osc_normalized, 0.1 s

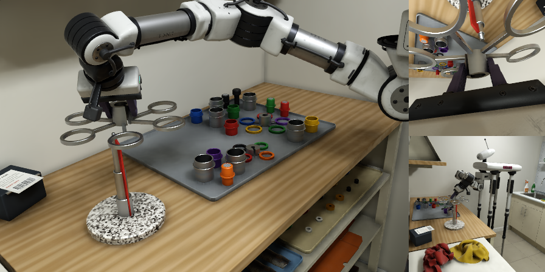R 667 419 261, 43 -45 -78, 70 71 -1, 41. Base. Camera 9 853 541, 63 -65 -41, -73 -68 -5

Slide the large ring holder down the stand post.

[0.002, 0.008, -0.005, 0.000, 0.000, 0.000, 0.47, 0.000, 0.000, 0.000]
